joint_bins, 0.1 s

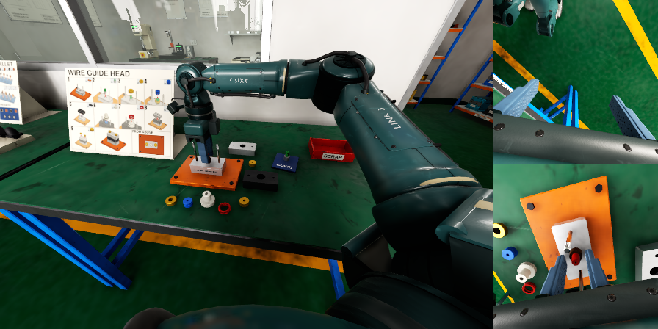R joints 112 26 -106 79 -70 88 -3, 525 -129 68, 0 0 -100, 80 -60 0, 30. L joints 25 133 1 111 138 -100 16, 264 387 240, 0 0 -100, 0 100 0, 110. Torso joints 242. Base. Head -28 37. Camera 106 -41 344, 71 -37 -60, -47 -88 0

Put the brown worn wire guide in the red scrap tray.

128 128 128 128 128 128 128 0 128 128 128 128 128 128 128 255 128 128 128 128 128 128
